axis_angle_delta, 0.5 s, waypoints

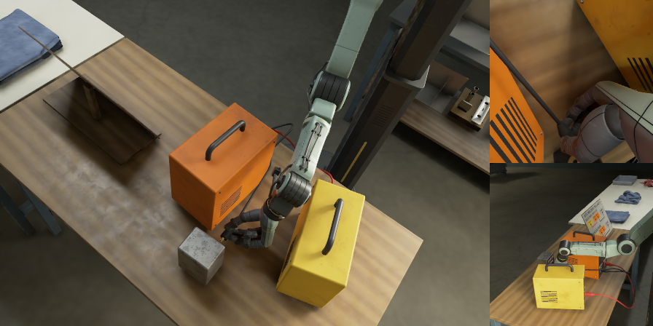R 158 669 61, 77 34 -53, -58 5 -81, 14, tips 21 38 148, 31 73 150, 8 70 150, -13 52 68. Base. Camera 49 1135 1118, 14 -55 -83, -91 -40 12

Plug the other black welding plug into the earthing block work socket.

position: 0.1 0.7 -0.2; rotation: 0.60 0.39 0.70 0.7; gripper: 0.0; thumb: 0.1 2.6 -0.9; index: -0.3 -1.5 -0.5; middle: -0.1 -1.2 -0.5; ring: 0.0 0.0 0.0
base: 0.0 0.0 0.0
